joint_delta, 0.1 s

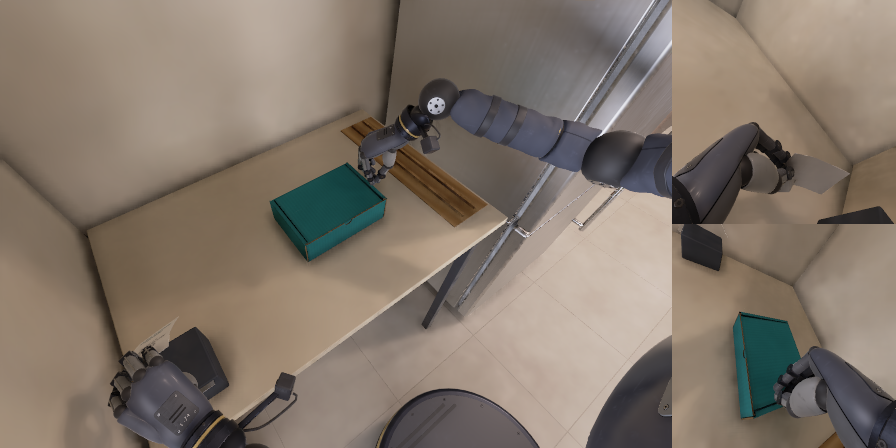R joints 48 25 -45 75 59 -64 -19, 633 -112 937, 0 0 -100, 65 76 0, 0, tips 15 41 124, 21 51 126, 4 49 125, -12 51 122, -27 53 110. L joints -21 32 2 110 97 30 -69, 507 424 989, 83 30 -47, -45 -16 -88, 0, tips 16 -41 124, 22 -50 125, 5 -51 125, -12 -44 120, -28 -49 110. Torso joints 790. Base. Camera 235 273 1474, 50 -34 -79, -58 -81 -2

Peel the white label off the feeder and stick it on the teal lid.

R498503500508499499504501t501503499i500497499m500499499r500500500l500500500 L496500502504498501502501t504481492i498512494m500508496r500500501l500500500 B548500500
